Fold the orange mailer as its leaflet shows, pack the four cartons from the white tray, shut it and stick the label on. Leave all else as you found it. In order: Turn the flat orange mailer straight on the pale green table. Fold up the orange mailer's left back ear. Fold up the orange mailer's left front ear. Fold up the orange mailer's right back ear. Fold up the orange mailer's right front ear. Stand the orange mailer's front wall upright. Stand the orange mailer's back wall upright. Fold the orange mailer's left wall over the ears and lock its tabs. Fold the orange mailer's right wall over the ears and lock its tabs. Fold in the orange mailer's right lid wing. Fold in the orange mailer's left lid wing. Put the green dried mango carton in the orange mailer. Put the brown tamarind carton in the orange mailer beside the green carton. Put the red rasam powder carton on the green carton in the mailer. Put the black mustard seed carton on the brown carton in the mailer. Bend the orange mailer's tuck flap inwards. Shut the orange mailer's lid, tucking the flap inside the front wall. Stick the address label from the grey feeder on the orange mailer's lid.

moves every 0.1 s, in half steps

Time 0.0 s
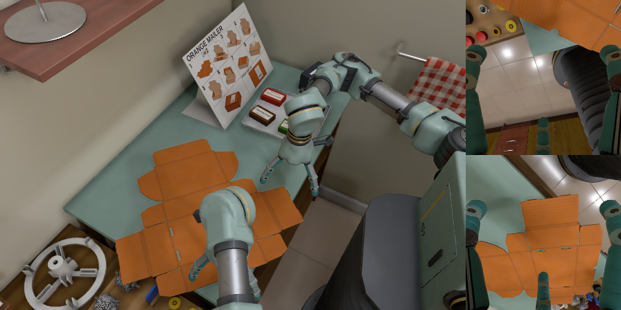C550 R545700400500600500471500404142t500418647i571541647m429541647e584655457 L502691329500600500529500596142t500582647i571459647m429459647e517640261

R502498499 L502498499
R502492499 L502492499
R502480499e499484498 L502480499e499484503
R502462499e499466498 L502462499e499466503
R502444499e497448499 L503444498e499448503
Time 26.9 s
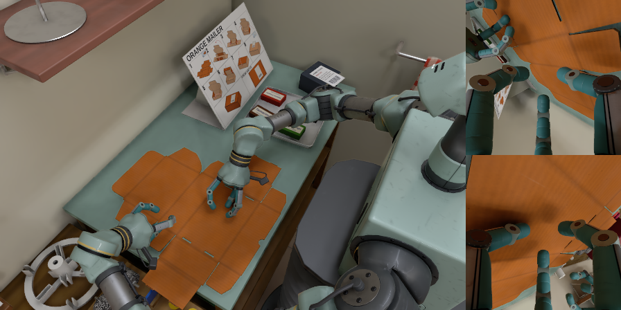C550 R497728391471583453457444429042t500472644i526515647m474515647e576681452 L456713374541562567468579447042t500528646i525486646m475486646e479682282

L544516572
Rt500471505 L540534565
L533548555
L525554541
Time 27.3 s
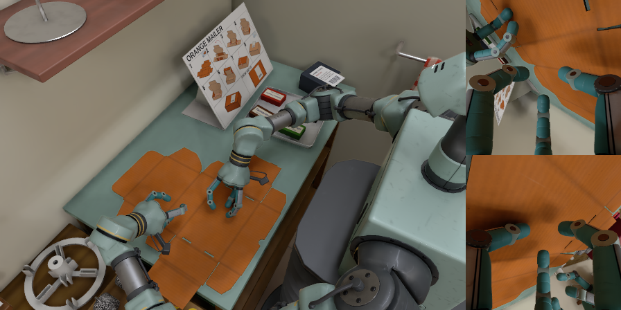C550 R497728391471583453457444429042t500473644i526515647m474515647e576681453 L462716384541562567468579447043t500530646i525486646m475486646e481685288

L518554529
L510548517
Rt500471506 L507538507
Rt500472506 L501508497
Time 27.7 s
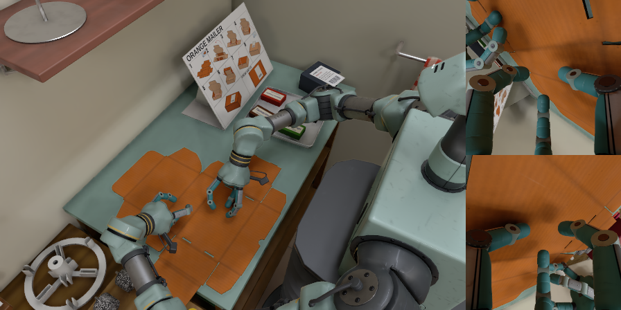C550 R497728391471583453457444429042t500473644i526515647m474515647e576681453 L464724387541561567468579447043t500530646i525486646m475486646e483688292

L494466487
L482432471
L470416450
L458420432e476462454
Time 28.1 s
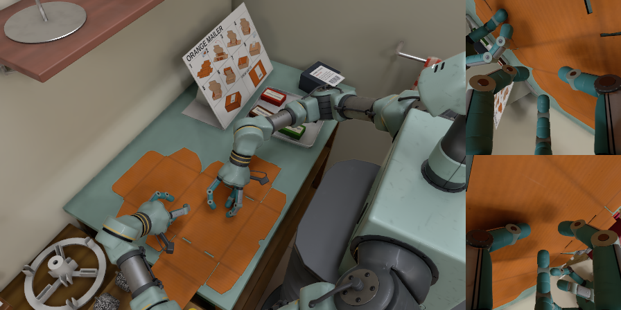C550 R497728391471583453457444429042t500473645i526515647m474515647e576681453 L463718384541562567468579447043t500530646i525486646m475486646e481686288

L452432417
L457448418
L472464428
L487476447
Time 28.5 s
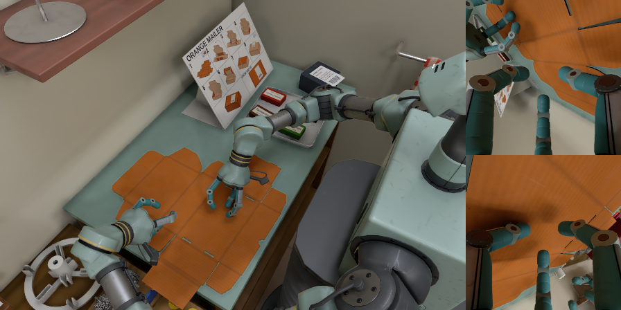C550 R497728391471583453457444429042t500473645i526515647m474515647e576681453 L456709372541562568468579447043t500530646i525486646m475486646e478681280

Rt500472505
hold
hold
hold
hold
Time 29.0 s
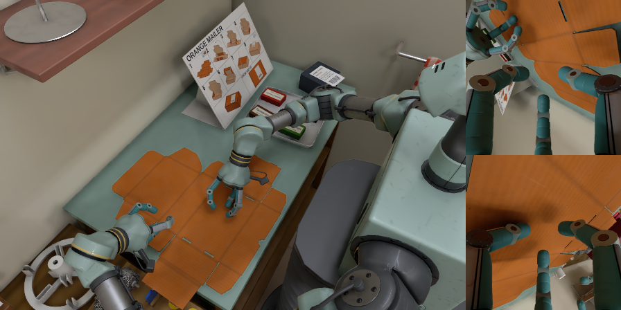C550 R497728391471583453457444429042t500473645i526515647m474515647e576681453 L455708368541561567468579447043t500530646i525486646m475486646e478680277

hold
hold
L500500500
Rt500473505
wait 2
L476532480500502500500
L452566459500504500500
L442602447500504500500
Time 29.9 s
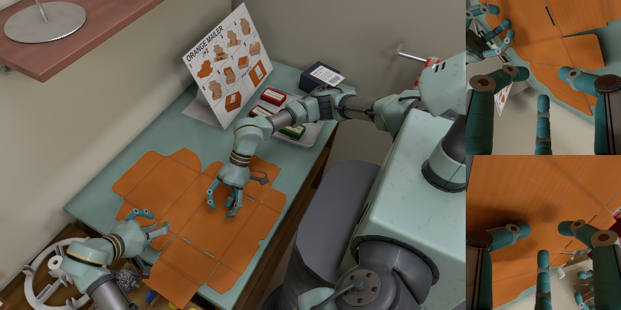C550 R497728391471583453457444429042t500473645i526515647m474515647e576681453 L451713365542561567468579448043t500530646i525486646m475486646e478679277

L450614453500504500500
L480590486
L507550519
L522498536
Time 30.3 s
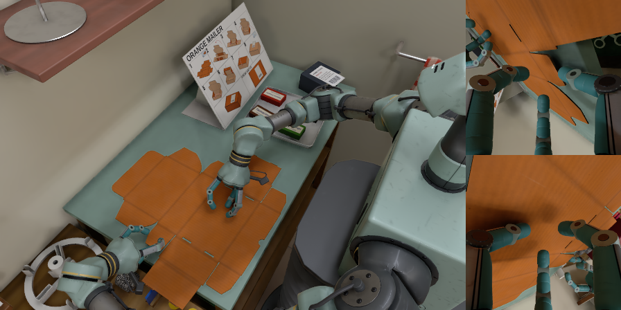C550 R497728391471583453457445429042t500473645i526515647m474515647e576681453 L448726363543561566467579448043t500530646i525486646m475486646e478681281

L525460537
L526434538t500498500
L524428539
L531436547t500498500
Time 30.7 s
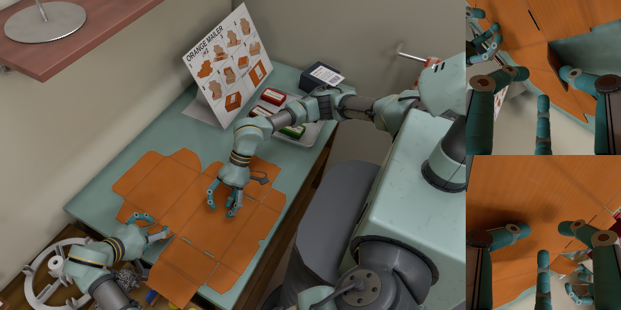C550 R497728391471583453457444429042t500473645i526515647m474515647e576681453 L452718369542562566467579448043t500531647i525486646m475486646e478680281

L538448559
Rt500474505 L546466568t500497499
L548484574e509518546
L548506574
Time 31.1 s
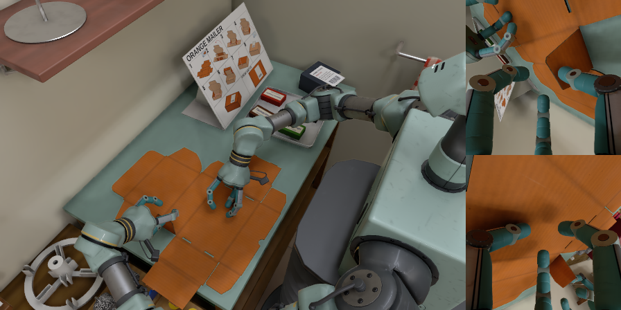C550 R497728391471583453457444429042t500473645i526515647m474515647e576681453 L458713378542562566467579448042t500530646i525486646m475486646e478681285

L544526569t500498500
L540540558
L533552546
L523556533
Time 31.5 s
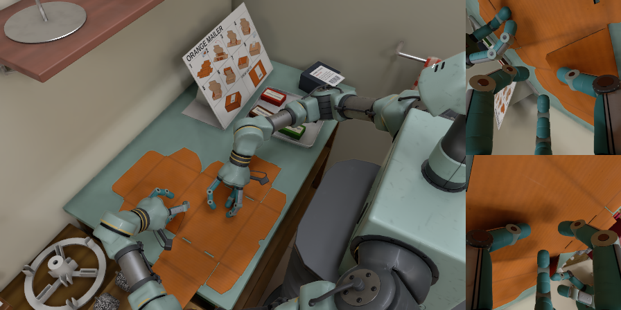C550 R497728391471583453457444429042t500473645i526515647m474515647e576681453 L464719387543562566467579448041t500528646i525486646m475486646e481685292

L515556521
L507544512t500501500
L502526503
L496486493
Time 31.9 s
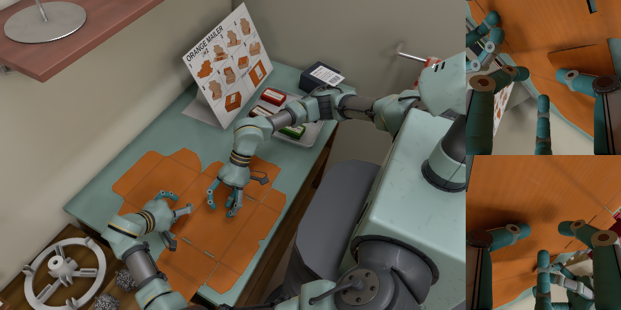C550 R497728391471583453457444429042t500473645i526515647m474515647e576681453 L465725389543561566467579448040t500526645i525486646m475486646e483688295

L489450481t500504501
L476424461t500505502
L462416441
L453426423
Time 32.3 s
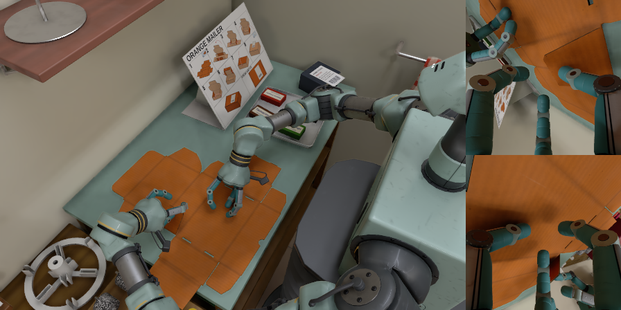C550 R497728391471583453457444429041t500473645i526515647m474515647e576681452 L461715384542562566467579448043t500531647i525486646m475486646e480684290

L449438416t500500499
L462456422t500499499
L478470436
L491482459
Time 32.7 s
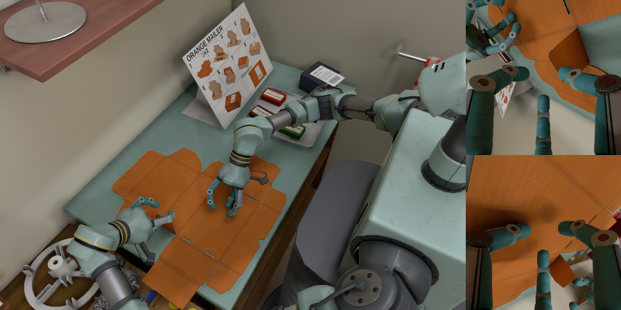C550 R497728391471583453457444429042t500473645i526515647m474515647e576681453 L455708372542562566467579448043t500530646i525486646m475486646e477679282

hold
hold
hold
hold
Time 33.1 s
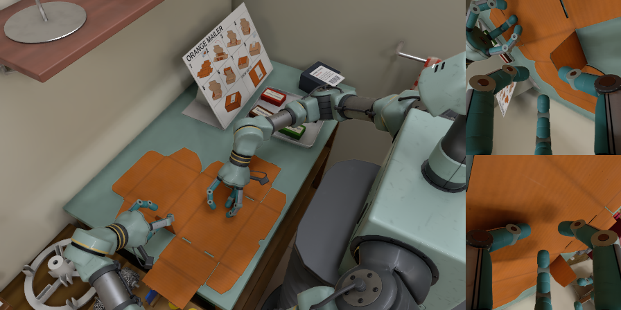C550 R497728391471583453457444429041t500473645i526515647m474515647e576681453 L455708371543562566467579448043t500530646i525486646m475486646e477678279

L528508469e519520465
L556518438
L582526408
L594528396
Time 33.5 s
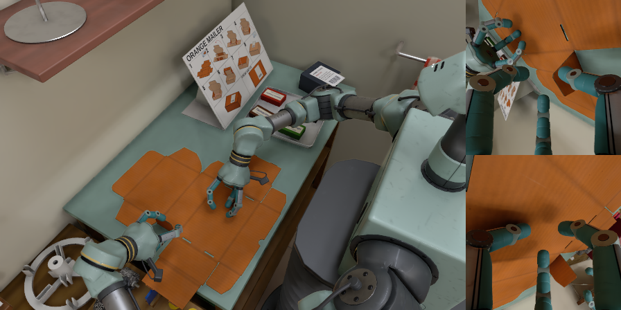C550 R497728391471583453457444429042t500473645i526515647m474515647e576681453 L463710362542562566467579448043t500530646i525486646m475486646e481682271

L597528394
L597530394
L598530396
L598532396
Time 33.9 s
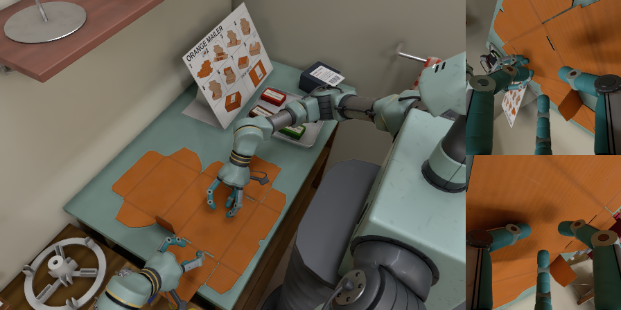C550 R497728391471583453457444429042t500473645i526515647m474515647e576681453 L477715346542562567467579448043t500530646i525486646m475486646e491685251

L594546401e578498394
L584556411
L560548437
L535530465
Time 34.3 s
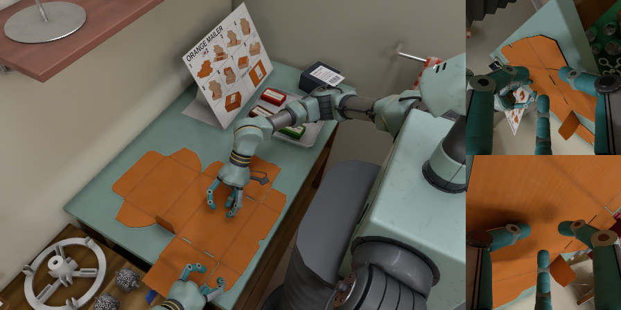C550 R497728391471583453457445429042t500473645i526515647m474515647e576681453 L489723333542561567467579448043t500530646i525486646m475486646e503684236

L515512486
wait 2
Rt500473506
L501500502
L502508503
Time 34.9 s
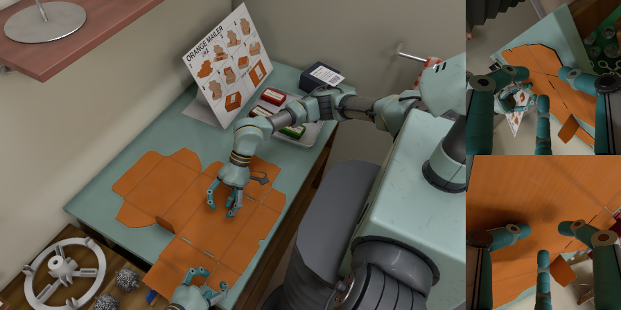C550 R497728391471583453457445429042t500473645i526515647m474515647e576681453 L490724332543561566467579448043t500530646i525486646m475486646e504684234

L503516505
L504520507
L505518509
Rt500473505 L506512510
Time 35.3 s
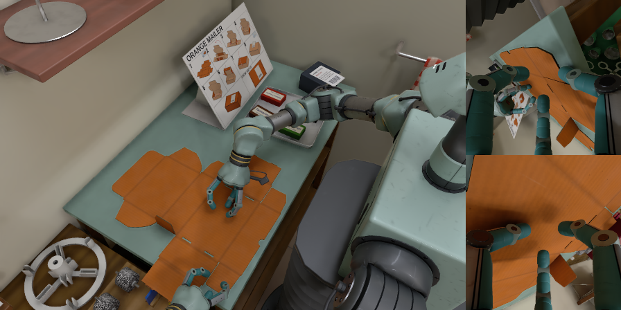C550 R497728391471583453457445429041t500473645i526515647m474515647e576681453 L491726333543561566467579448043t500530646i525486646m475486646e505686235

L508506514
L510502517
L511500519
L511492514t500503501
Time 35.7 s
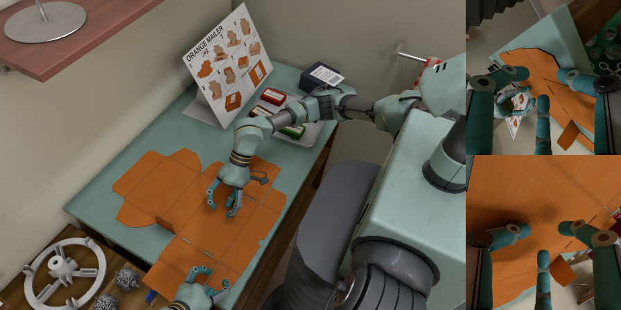C550 R497728391471583453457445429042t500473645i526515647m474515647e576681453 L492727334542562566467579448041t500528645i525486646m475486646e505687236

L509486511t500504502
L510480513
L510474513
L511468514
